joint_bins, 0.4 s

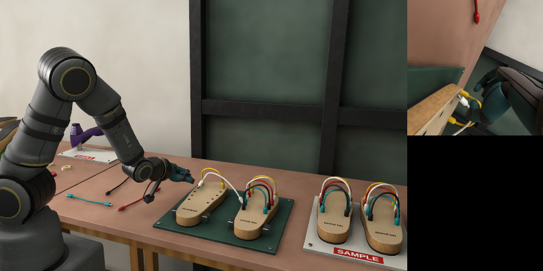R joints 72 20 48 138 -6 -40 -86, 484 -191 64, 51 -74 -44, 83 56 1, 8, tips 9 25 89, 15 54 92, 5 37 56. Torso joints 429. Base. Camera -370 -593 454, 89 38 -26, 39 -92 -1

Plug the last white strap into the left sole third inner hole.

136 83 144 121 148 178 178 32 130 128 128 128 128 128 128 128 131 128 128 128 128
